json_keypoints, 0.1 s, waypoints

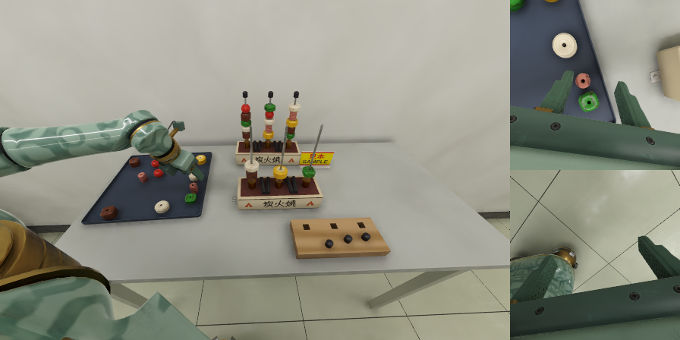R 368 -434 598, 0 0 -100, 0 -100 0, 110. L 432 421 898, 39 2 -92, 7 -100 0, 56. Base. Head 30 42. Camera 183 42 1277, 64 37 -67, 50 -87 0
{"right": {"points": [368.2, -433.8, 717.7, 368.1, -368.8, 597.7, 368.2, -498.8, 597.7]}, "left": {"points": [385.7, 417.7, 1008.4, 435.0, 382.5, 898.0, 429.5, 458.7, 897.7]}, "base": [0.0, 0.0, 0.000], "head": [0.521, 0.732]}

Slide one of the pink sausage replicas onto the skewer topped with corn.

{"right": {"points": [368.2, -433.8, 717.8, 368.1, -368.9, 597.7, 368.3, -498.9, 597.8]}, "left": {"points": [385.1, 435.5, 1001.7, 433.7, 399.0, 891.4, 430.1, 475.3, 891.0]}, "base": [0.1, 0.0, -0.001], "head": [0.518, 0.733]}
